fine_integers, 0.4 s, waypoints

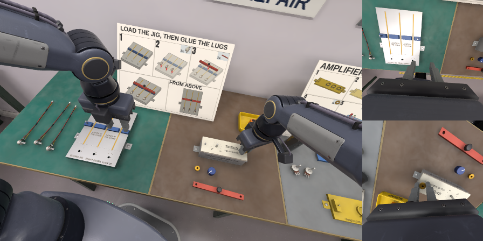R 496 -259 70, 0 0 -100, -68 73 0, 17. L 351 122 163, 0 0 -100, 22 -98 0, 37. Base. Camera 178 -111 575, 54 16 -83, 40 -91 8
49557,-25939,7025,-11443,29239,19,1664,35087,12243,16323,-31218,-3484,-22,3667,0,0,0

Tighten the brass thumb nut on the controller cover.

49538,-25931,7010,2312,31324,4,45,35092,12208,16330,-31228,-3496,-221,3667,20,-68,-1
